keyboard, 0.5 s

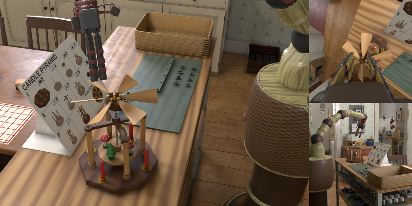R -159 546 941, 14 92 -37, -29 39 87, 45. Base. Camera 907, 1 57 82, 100 -2 0

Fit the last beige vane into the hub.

> d59 r32 w20 z35
